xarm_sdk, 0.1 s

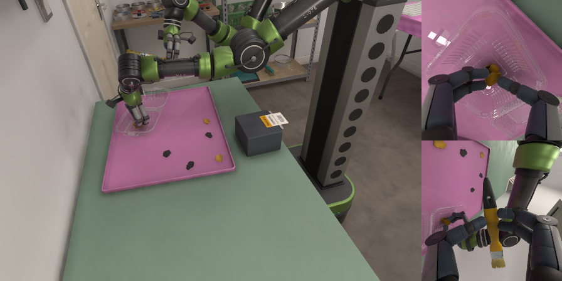R 608 49 1049, 20 89 -41, -24 45 86, 15, tips 0 -16 129, 12 16 130, -12 16 130. L 760 74 863, 0 0 -100, 40 -92 0, 14, tips 0 17 128, 12 -13 129, -12 -15 130. Base. Camera 663 900 1411, -14 -75 -64, -97 25 -7
right.set_servo_cartesian([608.4, 49.2, 1049.2, 115.7, 17.9, 175.9])
right.set_gripper_position(101)
right.move_thumb(0.0, -16.2, 128.6)
right.move_index(11.5, 16.0, 130.0)
right.move_middle(-11.5, 15.7, 130.0)
left.set_servo_cartesian([760.1, 73.6, 862.6, 179.9, -0.1, 23.4])
left.set_gripper_position(92)
left.move_thumb(0.0, 16.9, 128.3)
left.move_index(11.5, -12.6, 129.3)
left.move_middle(-11.5, -14.9, 130.1)
base.move(0.0, 0.0, 0.0)

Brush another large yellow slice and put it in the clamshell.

right.set_servo_cartesian([608.9, 49.2, 1049.0, 115.7, 17.9, 175.9])
right.set_gripper_position(1)
right.move_thumb(0.0, -4.5, 122.0)
right.move_index(11.5, 5.8, 124.8)
right.move_middle(-11.5, 5.6, 124.5)
left.set_servo_cartesian([758.9, 74.4, 857.6, 180.1, 0.1, 23.5])
left.set_gripper_position(167)
left.move_thumb(0.0, 23.9, 129.3)
left.move_index(11.5, -21.6, 130.8)
left.move_middle(-11.5, -22.0, 130.7)
base.move(-0.2, 0.0, 0.0)
